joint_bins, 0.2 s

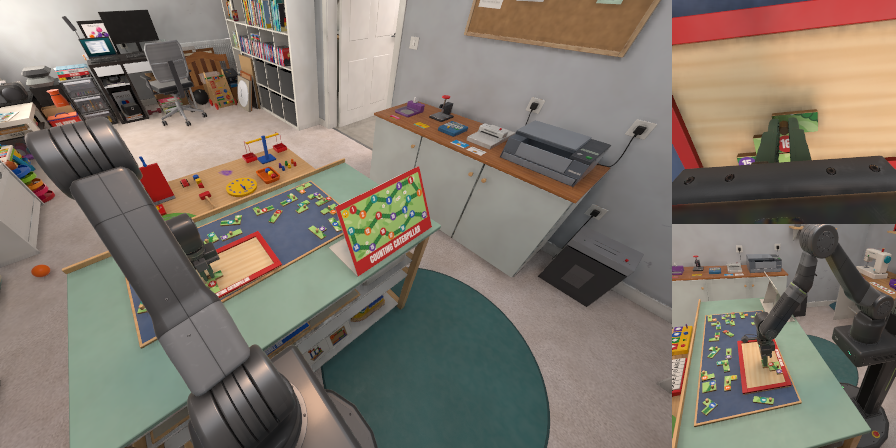R joints -5 58 86 0 36 7, 576 -21 798, 0 0 -100, -4 -100 0, 10. Torso joints 492. Base. Head -38 44. Camera -102 -50 1538, 57 -44 -69, -61 -79 0

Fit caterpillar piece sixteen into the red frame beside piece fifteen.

128 128 128 128 128 128 47 128 128 128 128 128 128
